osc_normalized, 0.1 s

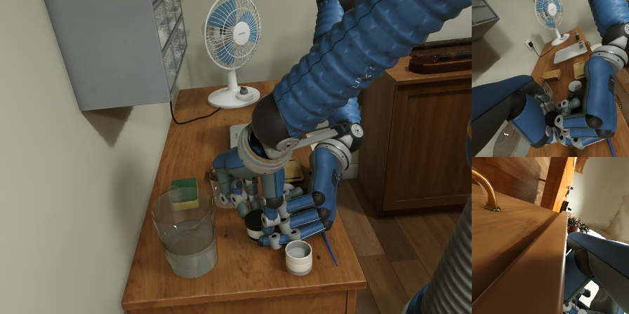R 733 120 16, 94 19 -27, -19 98 0, 23, tips 26 40 198, 28 108 200, 11 70 103, -19 68 91. L 744 122 58, 0 0 -100, -45 89 0, 48, tips 26 -37 198, 42 -111 200, 11 -111 199, -19 -67 91. Camera 759 775 578, 2 -87 -50, -99 3 -10

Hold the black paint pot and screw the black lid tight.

[0.000, 0.000, 0.000, 0.000, 0.000, 0.000, 0.89, 0.000, 0.000, 0.000, 0.000, 0.000, 0.000, 0.000, 0.000, 0.000, 0.000, 0.000, 0.000, 0.000, 0.000, 0.000, 0.000, 0.000, 0.000, 0.56, 0.000, 0.000, 0.000, 0.000, 0.000, 0.000, 0.000, 0.000, 0.000, 0.000, 0.000, 0.000]
